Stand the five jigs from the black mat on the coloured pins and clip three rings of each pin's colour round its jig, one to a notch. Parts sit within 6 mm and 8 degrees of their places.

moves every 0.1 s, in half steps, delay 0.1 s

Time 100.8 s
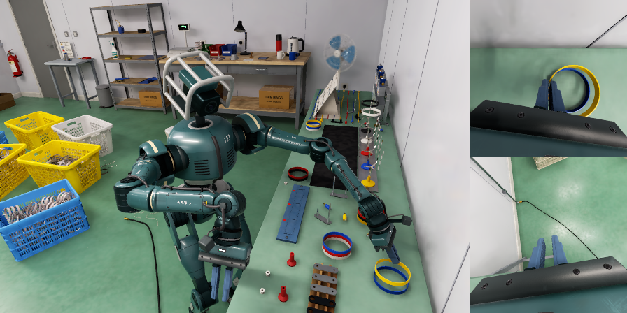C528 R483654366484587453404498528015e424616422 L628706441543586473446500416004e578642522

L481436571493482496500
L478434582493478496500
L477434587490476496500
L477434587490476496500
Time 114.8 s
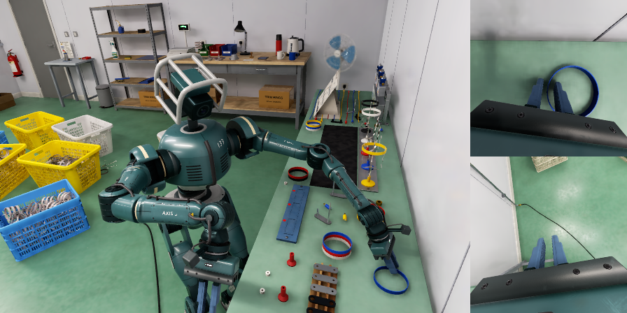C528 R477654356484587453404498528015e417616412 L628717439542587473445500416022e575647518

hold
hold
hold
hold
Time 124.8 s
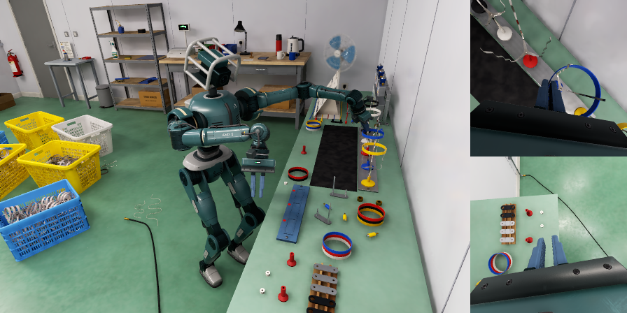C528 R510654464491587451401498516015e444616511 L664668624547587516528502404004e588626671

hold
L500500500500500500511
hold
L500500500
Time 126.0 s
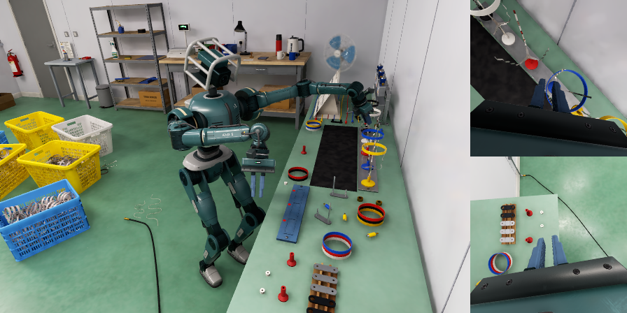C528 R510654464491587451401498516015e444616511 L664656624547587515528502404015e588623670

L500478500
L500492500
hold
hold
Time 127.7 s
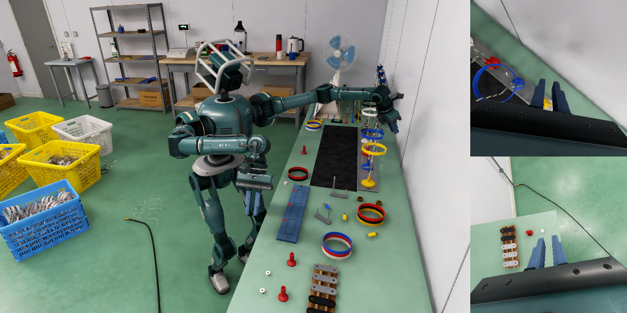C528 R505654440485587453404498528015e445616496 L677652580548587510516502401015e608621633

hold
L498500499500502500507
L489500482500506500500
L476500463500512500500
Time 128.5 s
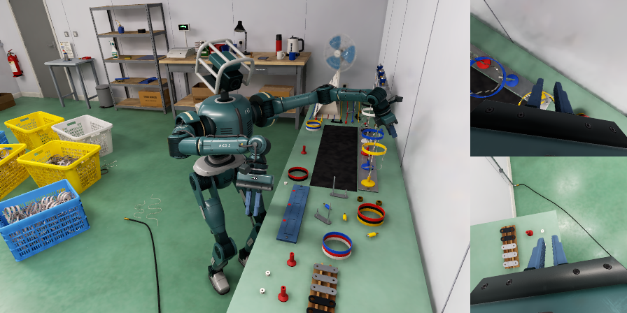C528 R505654440484587453404498528015e445616495 L670652568549587502501502400022e608621631

L445518414500530500500
L448534420499528502500
L453554429499526502500
L459570437497524500500
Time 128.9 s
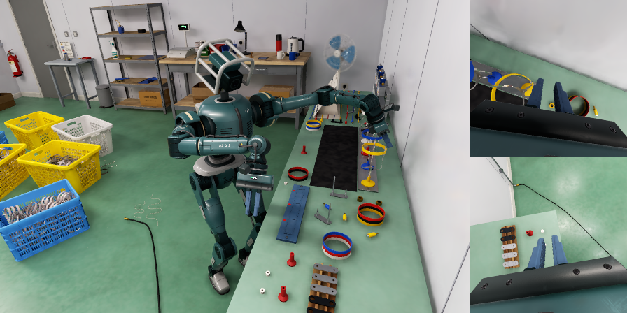C528 R505654440484587453404498528015e445616495 L658656550548587491479502402022e607621624

L461578442497522500500
L459582443499522502500e500526476
L461584444500520500500e497524473
L461584444498520499500e496528468
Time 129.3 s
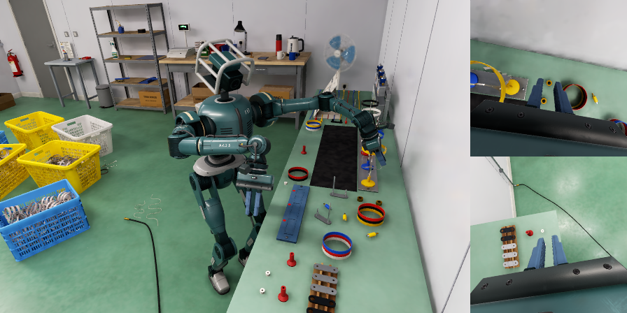C528 R505654440484587453404498528015e445616495 L650671537546587482463501407022e607627619

L462586443498522499500e495534463
L462580446499520502500e492532466
L469564457499516502500
L481542470500512500500
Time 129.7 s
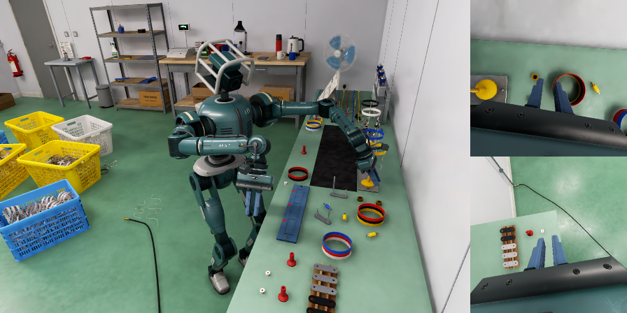C528 R505654440484587453404498528015e445617495 L642689525543587475450501414022e606633612

L490522484
hold
hold
L500500500
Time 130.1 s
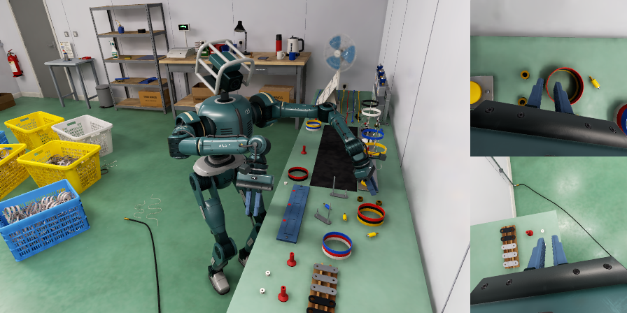C528 R505654440484587453404498528015e445617496 L639695521542587473445501416022e605636609

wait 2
L500512500
L501528498
L504544495
L505552494
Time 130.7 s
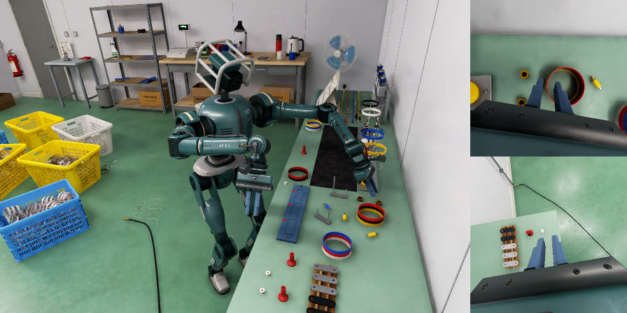C528 R505654440484587453404498528015e445617496 L639697521542587473445501416022e605637608

L505552494
L505544494498500499500
L505530497
L504518498
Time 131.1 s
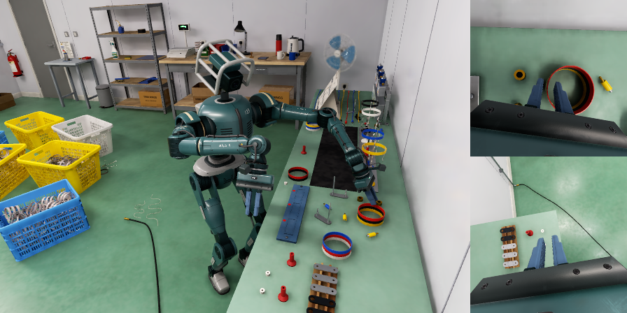C528 R505654440484587453404498528015e445617496 L641707519542587473445501416022e604642606

L501510498
hold
hold
L500498500500500500478
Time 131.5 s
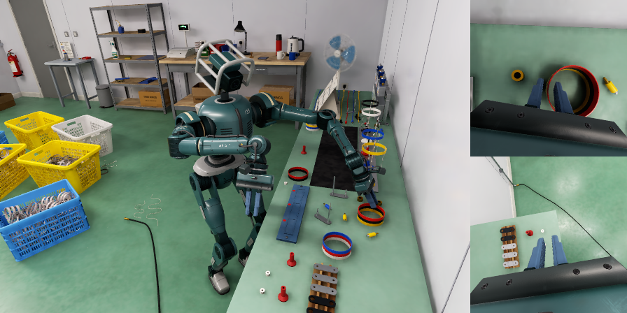C528 R505654440484587453404498528015e445617496 L641710519543586473445501416022e603644605

hold
hold
hold
hold
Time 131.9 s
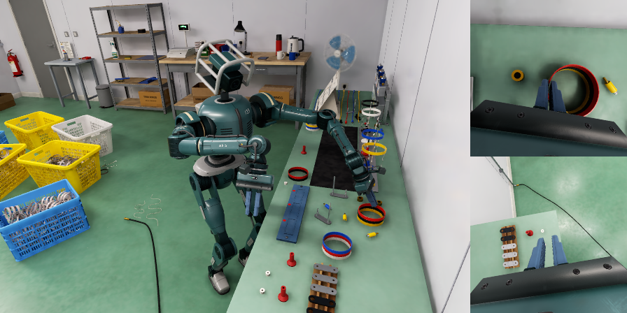C528 R505654440484587453404498528015e445617496 L641710519542586473445501416005e603644605

hold
hold
hold
L500488500
L500474503e503480505
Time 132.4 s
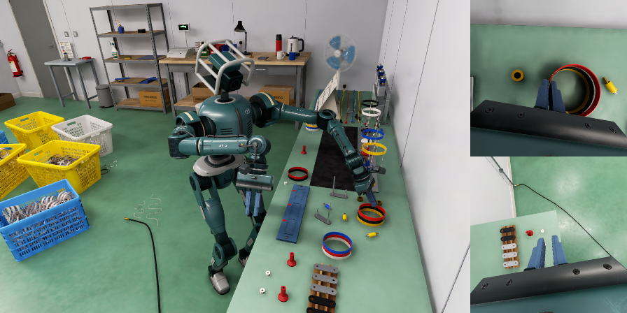C528 R505654440484587453404498528015e445617496 L641710519543586473445501416004e603644605

L497454513498496499500
L492440527497490497500
L488432548494484498500
L483430565491480498500
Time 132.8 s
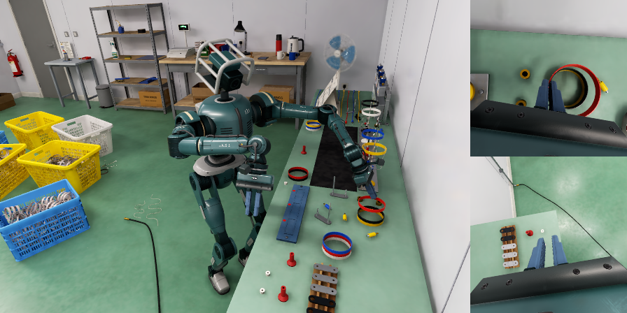C528 R505654440484587453404498528015e445616495 L640700523545585473449500414004e605639609

L479432575490476496500
L477432581490474494500
L476430582490472494500e506470575
L477430584491472495500
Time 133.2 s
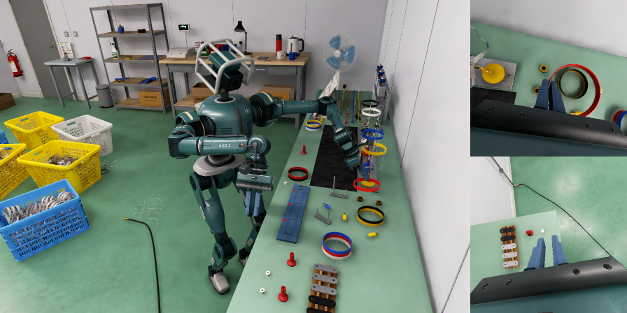C528 R505654440484587453404498528015e445616495 L635685539552581475464494407004e609633625

L477432584490472496500
L478432582490474496500
L478432582491472495500
L477430584491472495500
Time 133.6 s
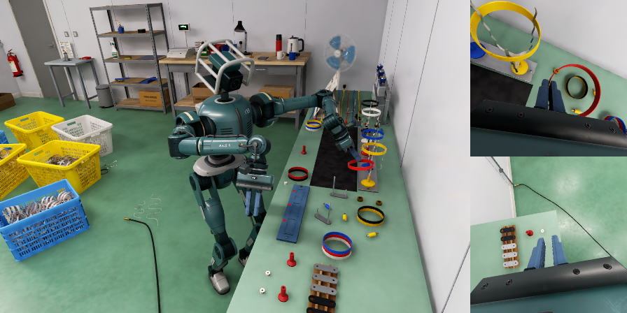C528 R505654440484587453404498528015e445617496 L630671556559578479482487402004e609629640

L476432582490472494500
L477434581490474494500
L482446566493478496500
L488462548496484499500
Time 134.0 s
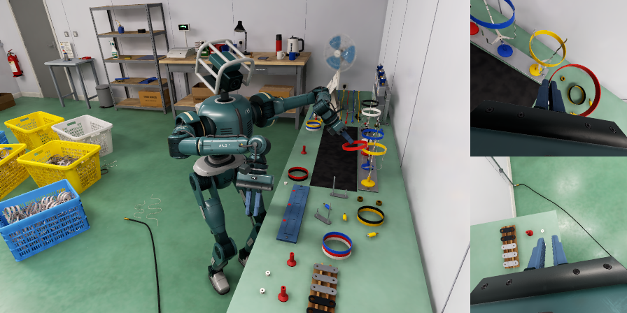C528 R505654440484587453404498528015e445617496 L625657573566574485500480402004e607628652

L494482522497492500500
L499494507
hold
L500500500
B499500501
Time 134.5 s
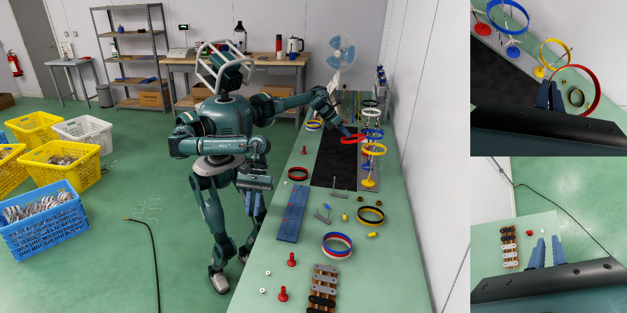C528 R505654440484587453404498528015e445617496 L624654577567573487505478403004e606628655

B498503509
B497508524
B494514541
B492518555
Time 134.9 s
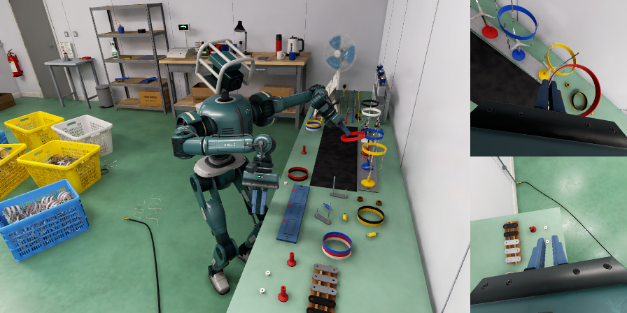C528 R513654443487587452403498524015e449617496 L626653585567573490509479403004e605628660

B490522565
B489523571
B488523571
B489522567
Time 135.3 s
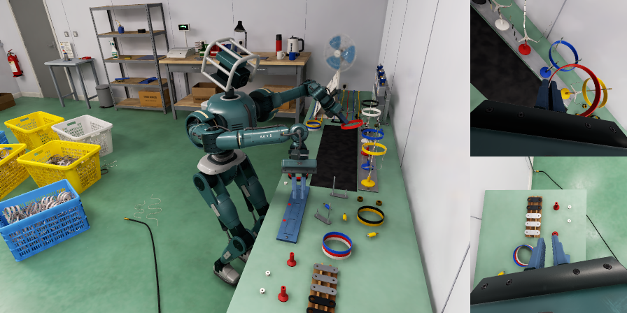C528 R550654462496587451400498505015e475617501 L634654623568573503527478406004e599628690

B491519556
B494514542
B496508526
B499503510
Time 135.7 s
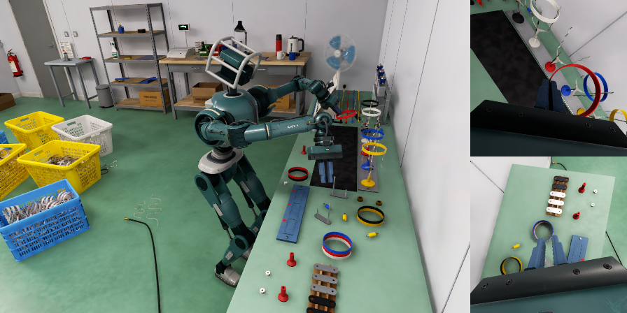C528 R575654482503587450401498490015e498617510 L635654654567574513541478411004e589628718

hold
hold
hold
hold
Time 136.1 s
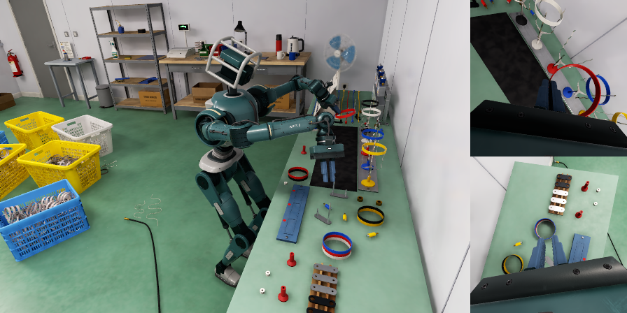C528 R576654482504587451401498489015e500617511 L634654655567573513542478412004e588628720

L520500504
L546500508503500500500
L573500516
L590502518503500500500
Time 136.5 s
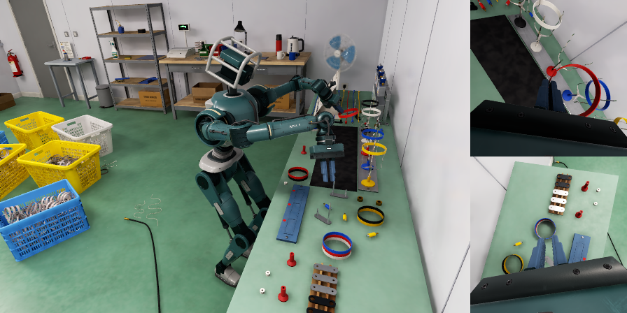C528 R576654482504587451401498489015e500617511 L640654656566573514542479411004e588629720

L582512516503500500500
L562526512
L533544505
L513556498
